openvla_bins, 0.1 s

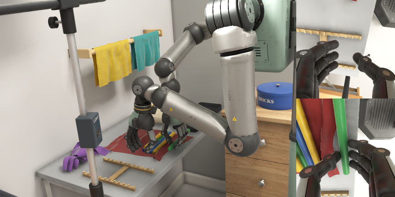R 108 179 1333, 9 95 30, 86 7 -50, 11, tips 0 -17 145, 23 12 147, 0 12 147, -23 12 147. L -23 177 1175, -3 93 38, 84 23 -49, 26, tips 0 23 145, 23 -21 147, 0 -21 147, -23 -21 147. Base. Camera 1393, -9 -95 -31

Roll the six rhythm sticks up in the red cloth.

132 129 126 128 130 129 0 128 128 128 128 128 128 128 128 128 128 128 128 128 128 128 128 128 128 54 128 128 128 128 128 128 128 128 128 128 128 128 128 128 128
